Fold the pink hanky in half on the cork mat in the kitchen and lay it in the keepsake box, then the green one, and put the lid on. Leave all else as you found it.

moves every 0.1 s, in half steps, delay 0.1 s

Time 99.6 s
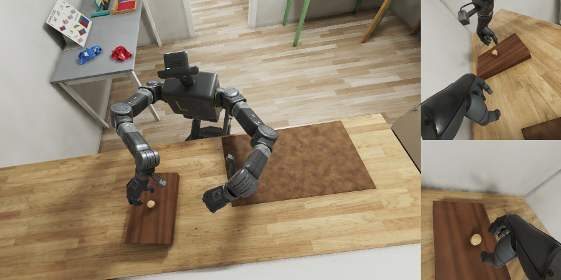C560 R410708308498600499428498430049t515515624i521579625m504579626r488579622l473581609e381671390 L486703299500600500598500522026t515481625i515425625m506456574r490460566l479461559e539692362

R490454594e450456546
R492464573
R494480540
hold
hold
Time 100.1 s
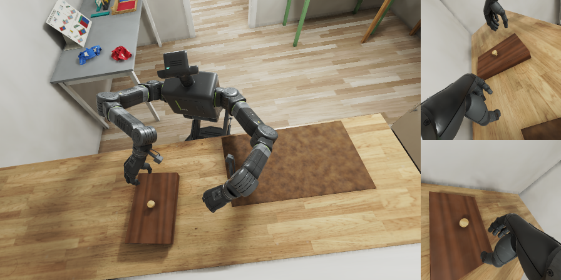C560 R408699326498600498428497430049t515515624i521579625m504579626r488579622l473581609e370662400 L486703300500600500598500522026t515481625i515425625m506456574r490460566l479461559e539692362

hold
hold
hold
R496496505
hold
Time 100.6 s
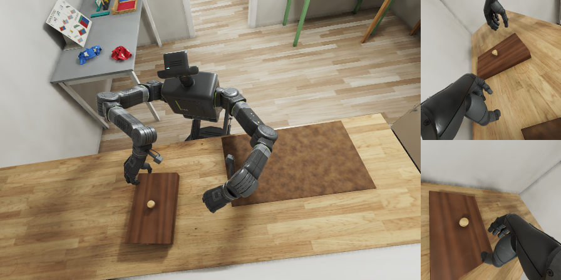C560 R408699326498600499428498430049t515515624i521579625m504579626r488579622l473581609e370662399 L486703299500600500598500522026t515481625i515425625m506456574r490460566l479461559e539692362

hold
hold
hold
hold
hold
